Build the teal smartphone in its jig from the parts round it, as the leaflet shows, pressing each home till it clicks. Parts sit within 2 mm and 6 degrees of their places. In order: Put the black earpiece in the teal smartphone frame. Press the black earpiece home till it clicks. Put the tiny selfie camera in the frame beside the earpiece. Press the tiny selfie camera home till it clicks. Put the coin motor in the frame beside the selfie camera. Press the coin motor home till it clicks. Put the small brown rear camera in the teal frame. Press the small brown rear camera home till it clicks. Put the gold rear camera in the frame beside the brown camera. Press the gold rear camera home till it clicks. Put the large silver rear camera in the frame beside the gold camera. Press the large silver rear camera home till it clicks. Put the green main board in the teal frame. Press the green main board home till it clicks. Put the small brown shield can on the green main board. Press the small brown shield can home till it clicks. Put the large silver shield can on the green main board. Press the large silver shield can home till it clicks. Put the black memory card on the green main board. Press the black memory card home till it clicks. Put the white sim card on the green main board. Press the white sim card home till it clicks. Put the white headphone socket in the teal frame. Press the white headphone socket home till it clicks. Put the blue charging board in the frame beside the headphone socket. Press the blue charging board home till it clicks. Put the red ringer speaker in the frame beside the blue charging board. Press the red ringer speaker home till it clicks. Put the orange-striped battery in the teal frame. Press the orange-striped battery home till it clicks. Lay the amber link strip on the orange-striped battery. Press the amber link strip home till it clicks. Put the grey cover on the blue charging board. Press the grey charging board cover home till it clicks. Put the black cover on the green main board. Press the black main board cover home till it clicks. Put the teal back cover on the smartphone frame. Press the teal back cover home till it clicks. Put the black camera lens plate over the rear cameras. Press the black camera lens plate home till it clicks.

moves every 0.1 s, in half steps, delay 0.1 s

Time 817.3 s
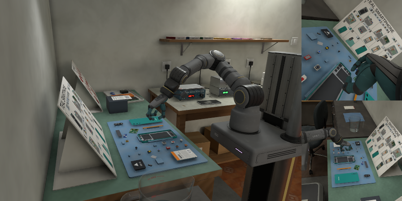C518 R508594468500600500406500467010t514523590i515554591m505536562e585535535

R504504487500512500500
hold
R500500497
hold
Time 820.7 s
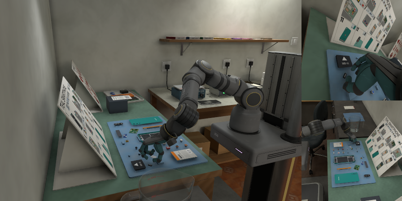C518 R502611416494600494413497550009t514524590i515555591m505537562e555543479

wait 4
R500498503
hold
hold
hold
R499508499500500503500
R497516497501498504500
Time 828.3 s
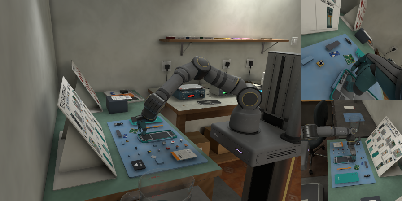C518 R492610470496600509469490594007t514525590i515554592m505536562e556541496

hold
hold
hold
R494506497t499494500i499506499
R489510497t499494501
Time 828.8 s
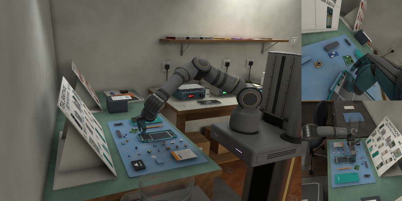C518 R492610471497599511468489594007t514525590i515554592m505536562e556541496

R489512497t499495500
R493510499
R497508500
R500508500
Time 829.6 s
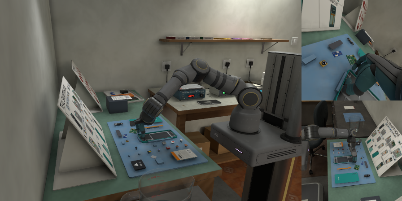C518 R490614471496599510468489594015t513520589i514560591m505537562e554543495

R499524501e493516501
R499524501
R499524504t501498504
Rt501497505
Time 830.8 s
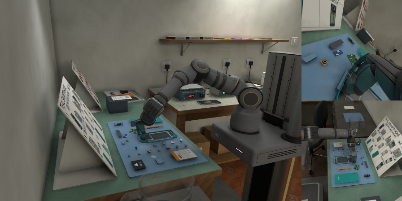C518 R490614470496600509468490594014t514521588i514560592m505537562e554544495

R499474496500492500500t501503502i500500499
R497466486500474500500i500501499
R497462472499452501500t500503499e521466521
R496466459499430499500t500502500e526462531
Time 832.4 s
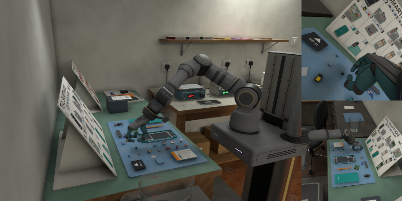C518 R487609445496600499403496475004t515528590i515552591m505537562e562539512

hold
hold
hold
hold
R501508496500506500500
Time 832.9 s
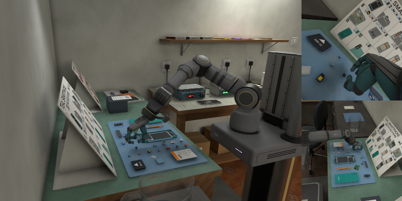C518 R487609444496600499405496469005t514527590i515552592m505537562e561540513

R504516493500512500500
R504520493
R501520496
R500514500
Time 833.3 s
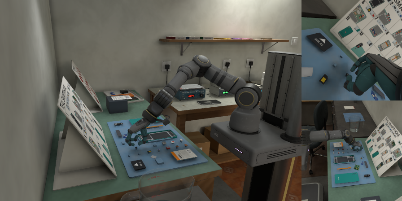C518 R488611443496600499404496474005t514527590i515552592m505537562e561540511

R500512500
hold
hold
hold
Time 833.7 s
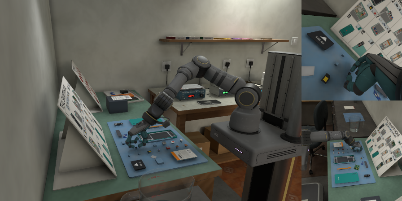C518 R488613443496600499403496474005t514527590i515552592m505537562e560541511

hold
Rt500505500i500495500
hold
Ri500495500
Rt500503500i500495500
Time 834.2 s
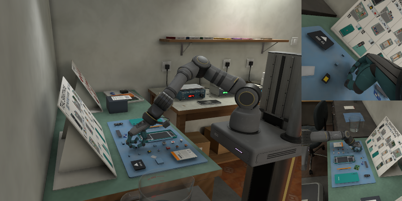C518 R488613443496600499403496474000t514530590i515549592m505537562e560541511

Ri500495500
Rt500499500i500498499
Rt501502498i501497497m500500498
Rm500500497
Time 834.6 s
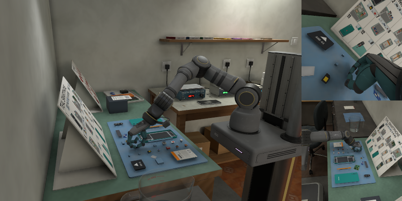C518 R488613443496600499403496474000t514530591i515547592m505537562e560541511

R500498500t501505498i501496498
R499496501m500500497
R499490501m500500497
R499484501
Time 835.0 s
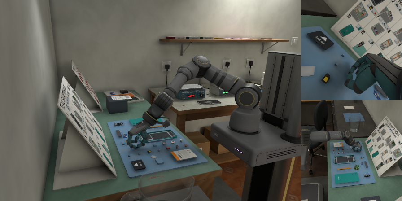C518 R488613443496600499403496474000t515530591i516547592m505537559e560541511

R501482504501494499500
R501486513500480497500m500500497
R503488523500460497500e513518544
R501490535499440499500e514540565
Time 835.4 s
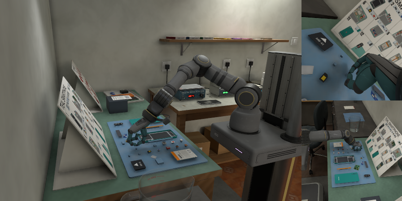C518 R488610444497600499405497469000t515531591i516547592m505537556e561540512

R503490542500426500500e513564575
R501492547500418500500e509584571
R503494548500414500500e503596557
R503496548500412500500e499594538
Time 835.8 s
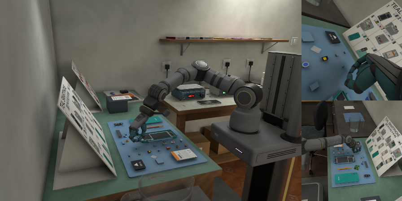C518 R488609450498600499424498435000t515531591i516547592m505537554e563548522

R504500547500412500500e493586518
R504502547501412499500e482578496
R506506545501412499500
R506510545501412499500
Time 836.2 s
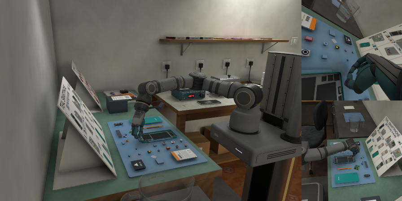C518 R489609458500600498463498407000t515531591i516547592m505537554e562562527

R506512542503416500500
R504514541501422501500
R504512535501434501500
R504512527503450500500
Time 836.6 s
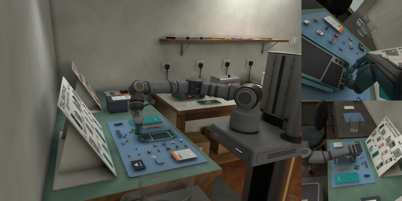C518 R490611465500600499508499400000t515531591i516547592m505537554e558568521

R503508517503466500500
hold
hold
hold
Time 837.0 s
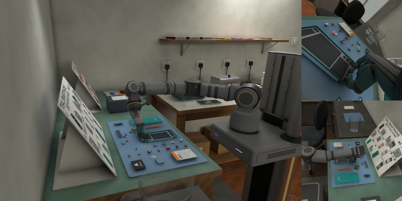C518 R490612468500600500526500404000t515531591i516547592m505537554e555569516

hold
R500502500
R499506499
R499508499
R499508499
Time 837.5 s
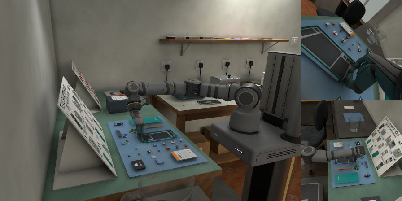C518 R490613468500600500527500404000t515531591i516547592m505537554e555569516

R500506500
hold
hold
hold
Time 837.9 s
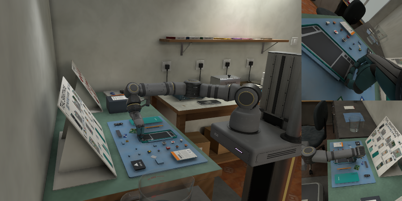C518 R490614468500600500526500404000t515530591i516546592m505537554e554570516

hold
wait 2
R501500499
hold
hold
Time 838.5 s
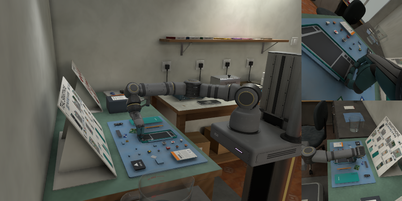C518 R490614468500600500526500404000t515530591i516546592m505537554e554570516

hold
Rt500502499i500498499
Rt500501500i500499500
Rt500499500i500501500
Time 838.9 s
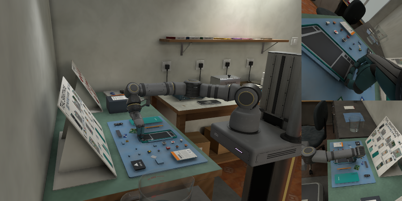C518 R490614468500600500526500404000t515530591i516546592m505537554e555570516

Rt500498500i500502500
Rt500497500i500503500
Rt500497500i499504500
Rt500497500i499504500
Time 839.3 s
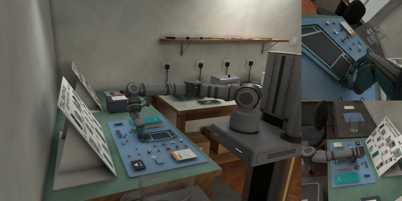C518 R490614468500600500527500404001t514528591i516548592m505537554e555570516

Rt501497500i500504500
Rt500497500i500502500
hold
R500494500
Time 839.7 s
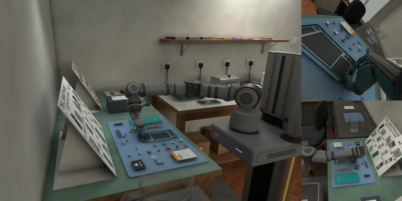C518 R490614467500600500527500404006t515526590i515552592m505537554e555570516

R499482501t500498500
R496476507503498500500
R489478517504494501500t500502500m500500503
R483488523507490501500m500500505
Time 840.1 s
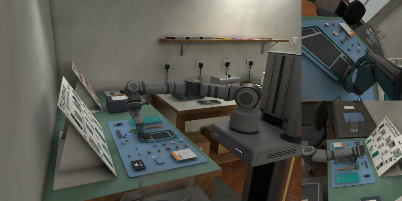C518 R490611468500600501527501404007t515524590i515552592m505537554e554569516

R483492523508490503500m500500505
R489496517m500500505
R493496510504496501500
hold
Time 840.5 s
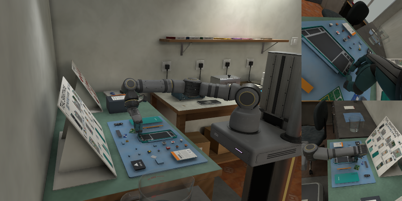C518 R488610471499600504531504405005t515526591i515552592m505536561e553567512

Rm500500501
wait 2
R506506503t500496500i499504500
R510512504
R510514504t500497500
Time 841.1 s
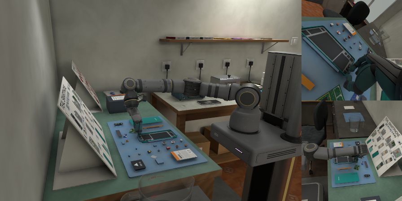C518 R487610472499600505532505405006t515526590i515553592m505536562e553566511

R506514503
R501516501e506514506
R501520501e500514503
R500520500e503518503
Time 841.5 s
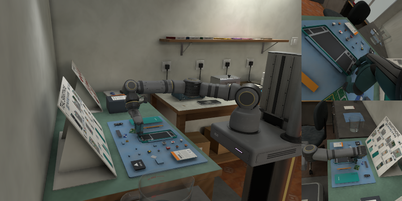C518 R489613472499600505532505405010t515523590i514556592m505536562e553568513

R500522500501500501500e500514503
R499524501e500512503
R499522504
R499522504
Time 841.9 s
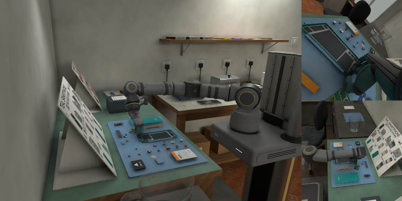C518 R489614472498600504532505405009t515523590i515554589m505536562e553569513

Ri499503504
Ri499503505
Ri499504506
hold
Ri499505507
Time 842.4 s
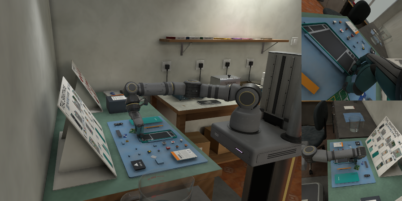C518 R489614472498600504532504405009t515523590i515554588m505536562e553570514

Ri498506507
Ri498506508
R499510504503500500500t500501500i499503504
R499488501500500500500t500507497i500496500m500500499
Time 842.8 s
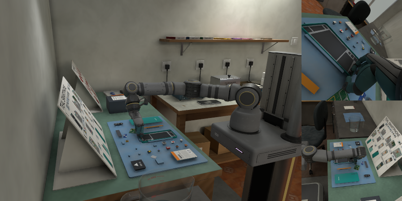C518 R489614472498600504532504405009t515523590i515554590m505536562e554570514

R508468486500496500500t501516493i502488495m500500498
R523448460497492500500t503522488i504481489m500500497
R544446425497486500500t502517491i503485491m500500497
R562464392494482497500t499491505i498508505m500500502e499492499
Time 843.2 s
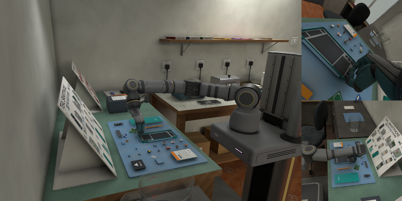C518 R491609469498600503534503406000t515535586i516545587m506536560e554568514

R576486370493478496500m500500502e497502492
R585502358492476494500e490514482
R578512371493478496500m500500502e489514475
R559516401494482497500e487516473
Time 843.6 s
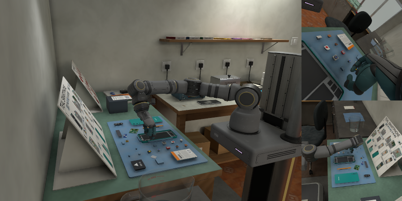C518 R502607449500600500545500411004t514528590i515552592m506536561e554567513

R537516438
R518510470497494497500
R508504489
hold
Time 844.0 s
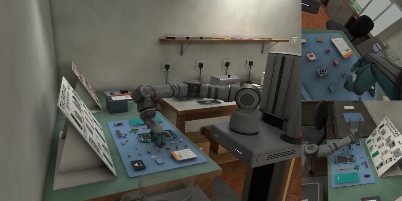C518 R509609438501600498551498414005t514526590i515553592m506536563e552569510

hold
hold
R503508503
R504516504
R504520504
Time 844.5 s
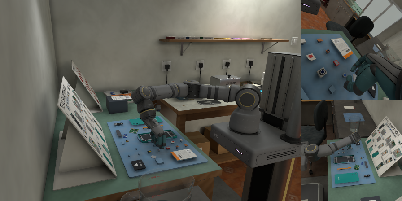C518 R509610438502600498551497414005t514526590i515553592m506536563e552569510

R503518503
R501514501
R501512501
hold
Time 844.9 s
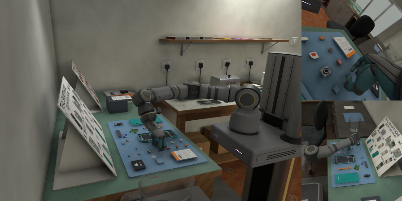C518 R510613438502600498551497414005t514526590i515553592m506536563e552571511

hold
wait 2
Rt501506500i501495500
hold
Rt500505500i500495500
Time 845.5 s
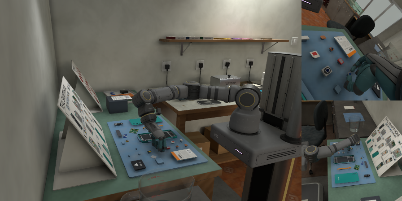C518 R510613439502600498551497414004t514527591i515552592m506536563e552571511

Rt500503500i501495500
Rt500500499i500498499m500500499
Rt501502497i501496497m500500497
R500500500
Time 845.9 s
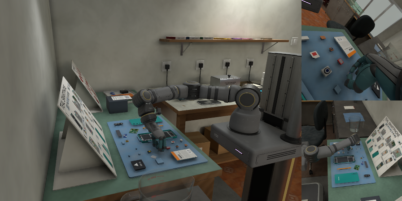C518 R510613438502600498551497414000t514530591i516548593m506536563e552571511

R500496500t501505498i501496498m500500497
R500490500499500501500m500500497
R500484500
R493480510500502500500m500500497
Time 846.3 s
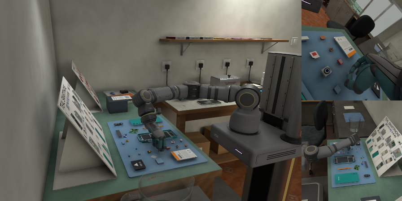C518 R510613438502600497551497414000t515530590i516548592m506536559e552571511

R482478527500506500500
R466480551501512501500
R453484575501518501500m500501498
R444488591501522501500e513496527
